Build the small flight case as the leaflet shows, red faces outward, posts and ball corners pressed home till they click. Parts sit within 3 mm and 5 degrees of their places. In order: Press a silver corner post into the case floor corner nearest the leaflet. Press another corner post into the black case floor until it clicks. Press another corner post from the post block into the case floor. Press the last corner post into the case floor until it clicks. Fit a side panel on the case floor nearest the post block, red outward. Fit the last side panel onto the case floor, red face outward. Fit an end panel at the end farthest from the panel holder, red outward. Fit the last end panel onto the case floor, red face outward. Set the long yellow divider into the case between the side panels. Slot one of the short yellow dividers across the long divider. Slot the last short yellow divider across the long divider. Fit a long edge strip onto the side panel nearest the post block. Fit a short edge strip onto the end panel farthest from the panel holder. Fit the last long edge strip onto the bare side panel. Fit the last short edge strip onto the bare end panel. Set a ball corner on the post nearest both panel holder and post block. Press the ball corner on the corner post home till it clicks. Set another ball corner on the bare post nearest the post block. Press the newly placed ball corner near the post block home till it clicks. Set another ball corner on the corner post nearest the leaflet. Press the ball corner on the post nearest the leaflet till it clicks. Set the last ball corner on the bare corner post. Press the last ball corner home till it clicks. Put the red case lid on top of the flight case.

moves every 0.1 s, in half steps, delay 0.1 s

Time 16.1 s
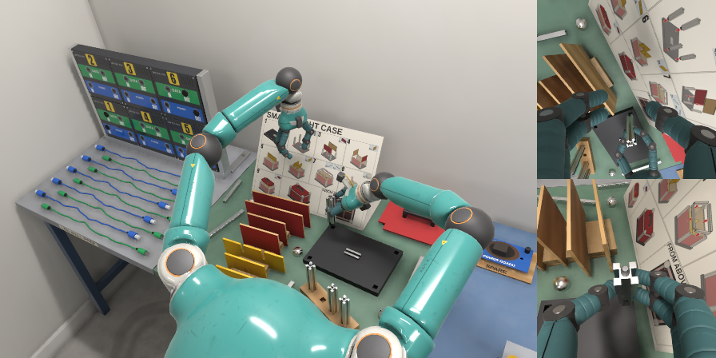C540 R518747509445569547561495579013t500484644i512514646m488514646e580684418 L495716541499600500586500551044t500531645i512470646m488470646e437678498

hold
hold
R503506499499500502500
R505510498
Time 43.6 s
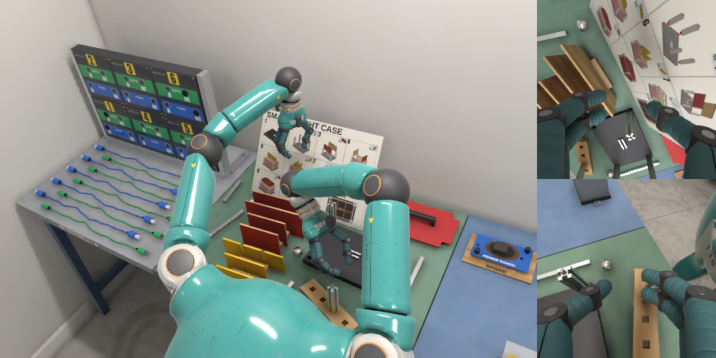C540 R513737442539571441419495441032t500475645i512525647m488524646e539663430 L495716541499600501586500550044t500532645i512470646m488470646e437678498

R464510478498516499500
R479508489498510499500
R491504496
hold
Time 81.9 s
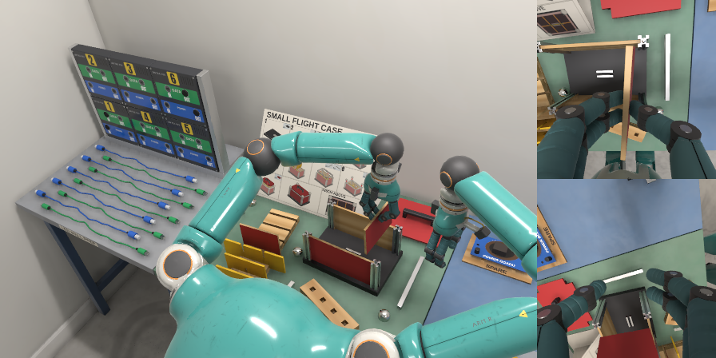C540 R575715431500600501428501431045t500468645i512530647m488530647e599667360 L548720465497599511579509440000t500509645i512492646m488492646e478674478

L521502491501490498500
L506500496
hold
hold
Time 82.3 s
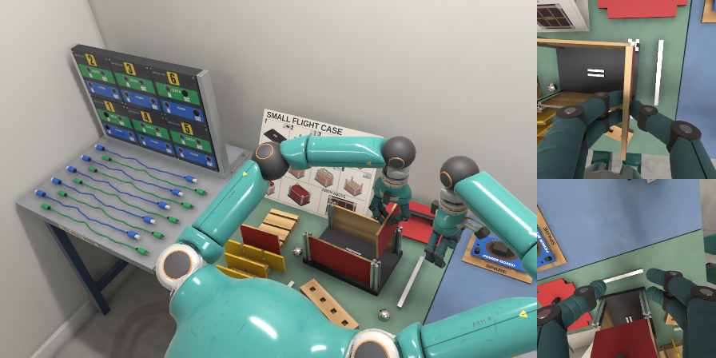C540 R575715431500600501428501431045t500468645i512530647m488530647e599667360 L551720464497599512582509443000t500509645i512492646m488492646e481674476

L500500500
L500504500
L499510502
L499516502499498502500e500500500
L499518502
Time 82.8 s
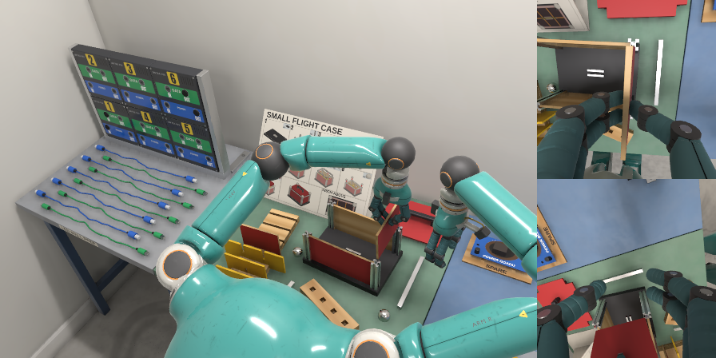C540 R575715431500600501428501431045t500468645i512530647m488530647e599667360 L551722464497599511582509443000t500509645i512492646m488492646e480674476

L500514500
L500510500497500501500
L502506501494500504500
L503504503494500504500
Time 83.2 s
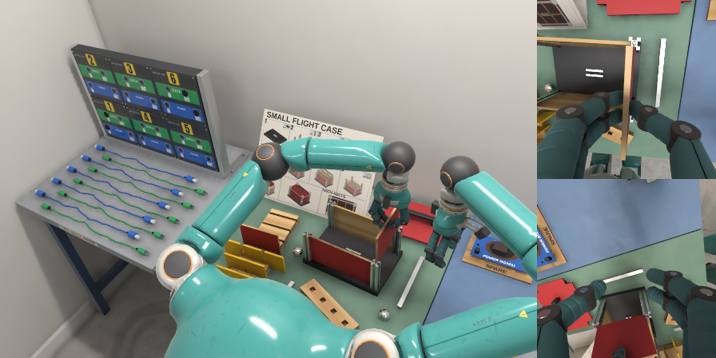C540 R575715431500600501428501431045t500468645i512530647m488530647e599667360 L550724464496599510582509444000t500509645i512492646m488492646e481675476

L504506506494500504500
L504508506494500504500
L502512505494500504500
L501516503
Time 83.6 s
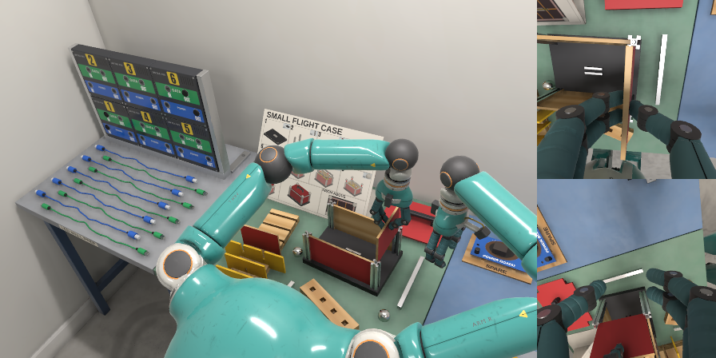C540 R575715431500600501428501431045t500468645i512530647m488530647e599667360 L551726465493600505582509443000t500509645i512492646m488492646e483677476

L502514501
hold
L500502500
hold
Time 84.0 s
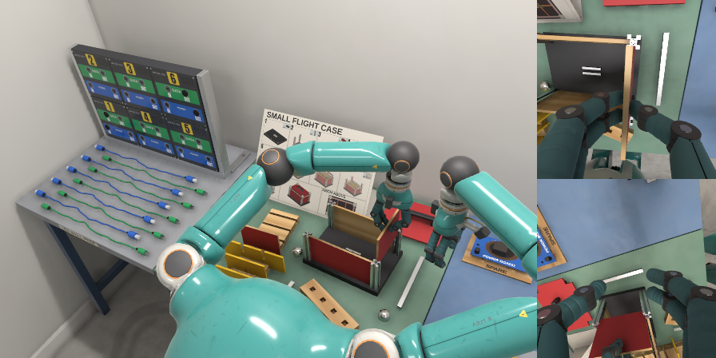C540 R575715431500600501428501431045t500468645i512530647m488530647e599667360 L551728465492600504582509443000t500509645i512492646m488492646e483679476

hold
L500508500
L500520500
L500534500
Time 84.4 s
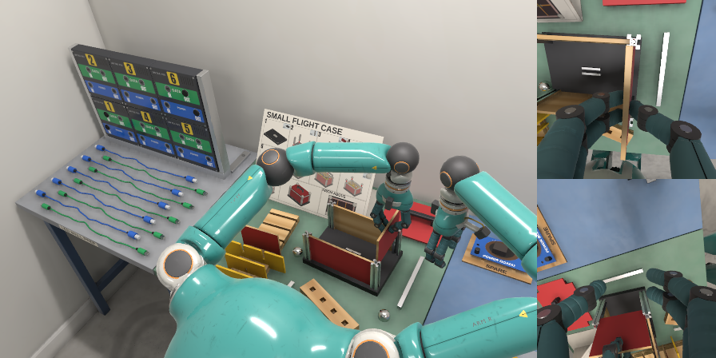C540 R575715431500600501428501431045t500468645i512530647m488530647e599667360 L551731465492600504582509443000t500509645i512492646m488492646e483680476

L502546501
L502556501
L500560500
L500556500
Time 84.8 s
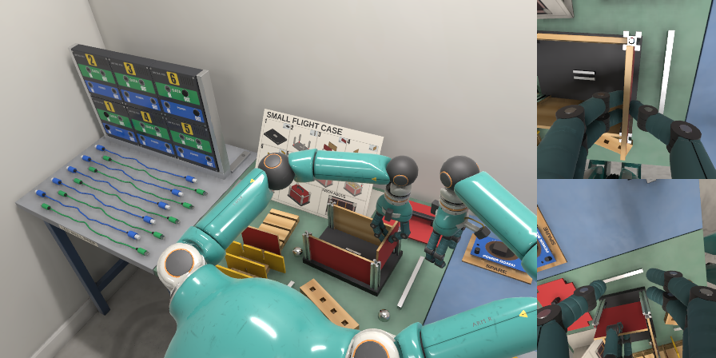C540 R575715431500600501428501431045t500468645i512530647m488530647e599667360 L552742465492600504582509443000t500509645i512492646m488492646e483686478

L500544500
L500530500
L500520500
hold
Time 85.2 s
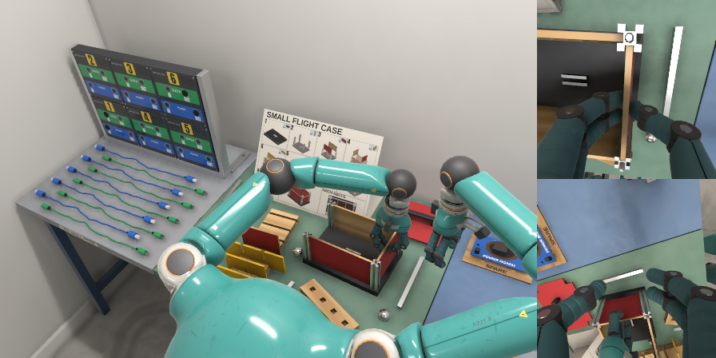C540 R575715431500600501428501431045t500468645i512530647m488530647e599667360 L552750465492600504582509443000t500509645i512492646m488492646e483690479

hold
L500504500t500482490i500514493m500515493
Lt500494497i500505498m500505498
Lt500501500i500499500m500499500
L500502500t500502500i500498500m500498500
L500500500t500503500i500497500m500497500
L500498500t500504500i500496500m500496500
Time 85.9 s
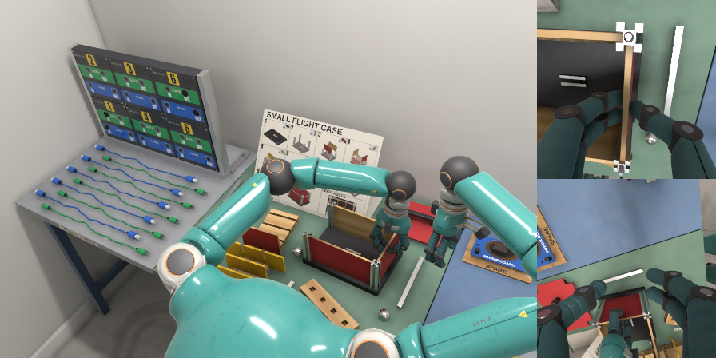C540 R575715431500600501428501431045t500468645i512530647m488530647e599668360 L552750465492600504582509443005t500512645i512490646m488490647e483690479

L500488500t500507500i500493500m500493500
L500474500t500505500
L500456500i500496500m500496500
L497446501500498500500
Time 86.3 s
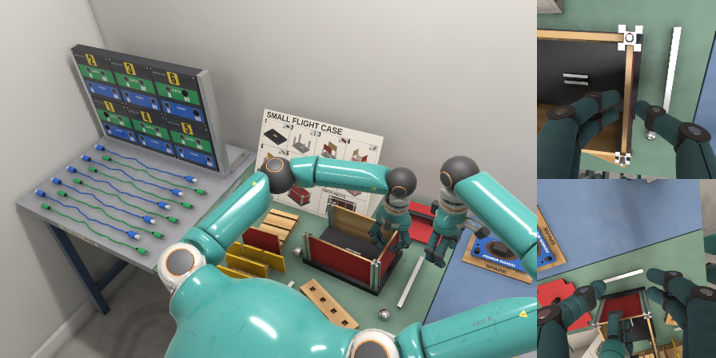C540 R575715431500600501428501431045t500468645i512530647m488530647e599667360 L552745465492600504582509443017t500518645i512483646m488483647e483687479

L487456505500492500500t500500501
L470470509501484498500
L447486517501472498500
L430496523501462498500
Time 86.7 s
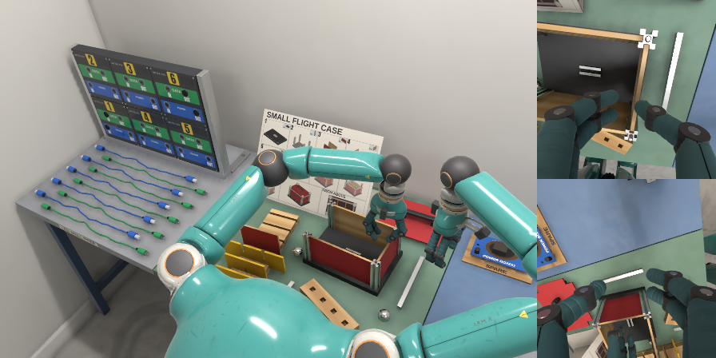C540 R575715431500600501428501431045t500468645i512530647m488530647e599667360 L545737467493600504588508454018t500518646i512483646m488483647e477682483

L418500526499454497500
L413500527498452499500
L412500529500452500500
L413500527500452500500e413488531
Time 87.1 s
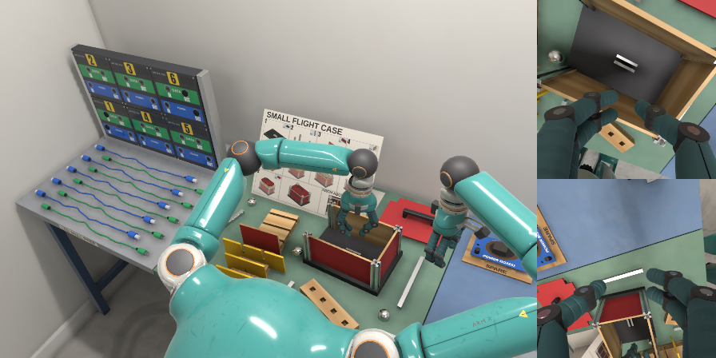C540 R575715431500600501428501431045t500468645i512530647m488530647e599667360 L526737474494600501599506488018t500518646i512483646m488483647e458681494

L413500527500452500500e407488526
L413500527500452500500e412492520
L415500527497452501500e410494514
L412500529497452501500
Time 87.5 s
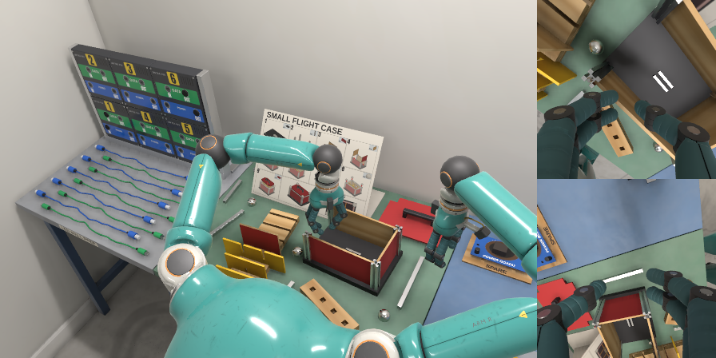C540 R575715431500600501428501431045t500468645i512530647m488530647e599668360 L507737480494600499597506525018t500518646i512483646m488483647e437679498

L413500527500452500500
L413504527499452502500
L415506527499452502500
L415510527499452502500
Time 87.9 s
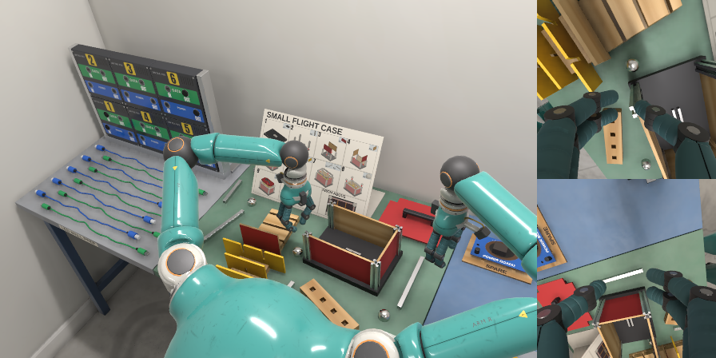C540 R575715431500600501428501431045t500468645i512530647m488530647e599668360 L488738486495600496581506558018t500518646i512483646m488483647e416679498

L413516527499454502500
L416522526498454504500
L425524525498458504500e426504474
L440522520499466502500e437502474
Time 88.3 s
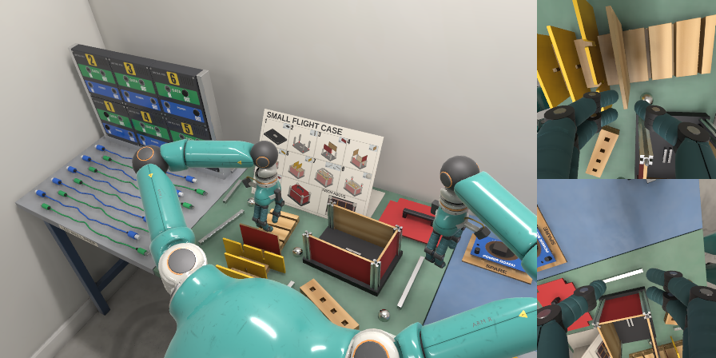C540 R575715431500600501428501431045t500468645i512530647m488530647e599668360 L469742492496600494556508583018t500518646i512483646m488483647e397681493

L458516513500478500500
L475510507499486502500
L490504504
hold
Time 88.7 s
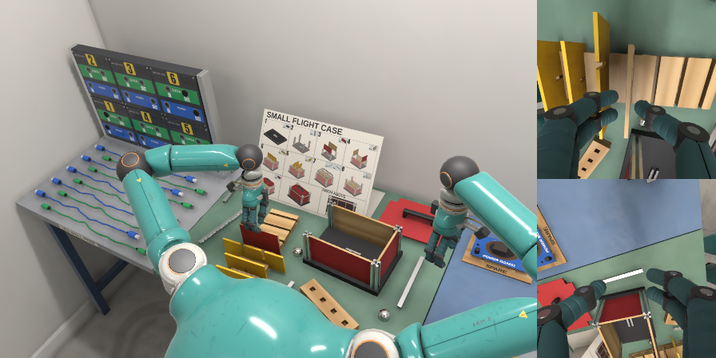C540 R575715431500600501427501431045t500468645i512530647m488530647e599668360 L463745494496600493545508589018t500518646i512483646m488483647e391682490

hold
hold
L500508500
L502516501
L503526499
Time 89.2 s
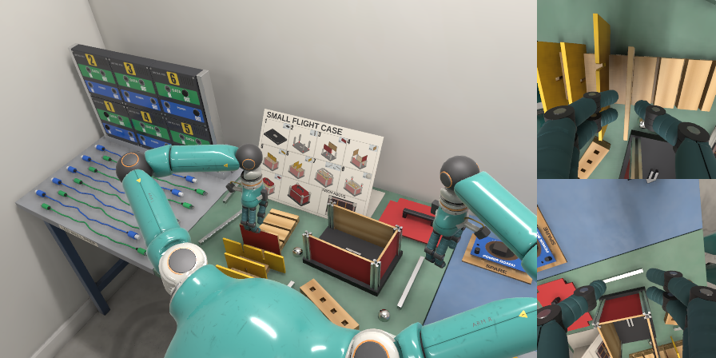C540 R575715431500600501428501431045t500468645i512530647m488530647e599668360 L463746494496600493545508589018t500518646i512483646m488483647e391682491

L500532500
L500528500
L500518500
L500508500
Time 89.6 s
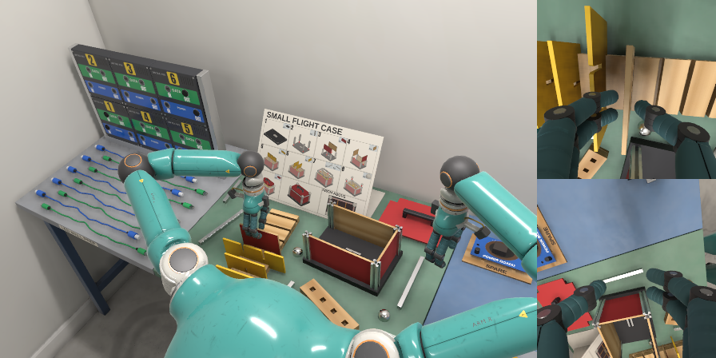C540 R575715431500600501428501431045t500468645i512530647m488530647e599668360 L463752494496600493545508589018t500518646i512483646m488483647e391684491

hold
hold
Lt500495500i500504500m500504500
Lt500494500i500505500m500505500
Lt500494500m500505500
